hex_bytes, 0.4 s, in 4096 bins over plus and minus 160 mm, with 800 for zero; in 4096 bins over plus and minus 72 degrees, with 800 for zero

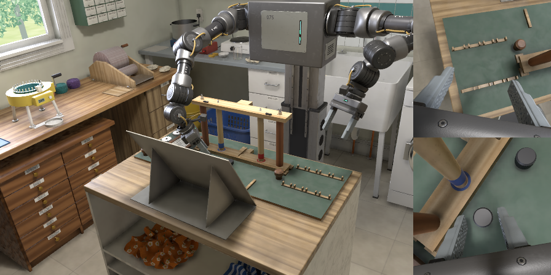R -65 774 1396, 51 86 8, 16 0 -99, 44. L 393 616 1180, -47 85 -26, -49 -1 87, 78. Base. Camera 826, -4 46 89, 100 8 0

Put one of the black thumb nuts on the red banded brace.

7C58008D48008008009AB8008008008008008004BA800800800
